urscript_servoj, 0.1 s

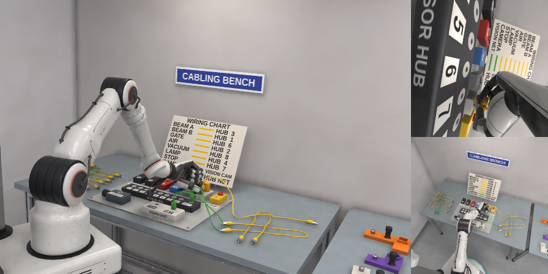R joints -29 50 94 -144 46 71, 803 237 49, 65 -58 -50, 68 74 3, 0, tips 21 51 154, 27 80 156, 9 64 89, -14 61 80, -31 59 72. Torso joints 573. Base. Camera -343 -965 671, 67 71 -22, 74 -68 6
servoj([-0.5137, 0.8788, 1.6461, -2.5209, 0.8013, 1.2382])
rq_move(255)
set_thumb([0.021, 0.051, 0.154])
set_index([0.027, 0.080, 0.156])
set_middle([0.009, 0.064, 0.089])
set_ring([-0.014, 0.061, 0.080])
set_little([-0.031, 0.059, 0.072])
set_torso([0.573])
set_base([0.000, 0.000, 0.0000])

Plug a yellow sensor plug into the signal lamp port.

servoj([-0.5127, 0.8886, 1.6413, -2.5233, 0.8045, 1.2386])
set_thumb([0.030, 0.073, 0.142])
set_index([0.030, 0.059, 0.143])
set_ring([-0.014, 0.061, 0.079])
set_little([-0.031, 0.060, 0.072])
set_base([0.000, 0.000, 0.0001])
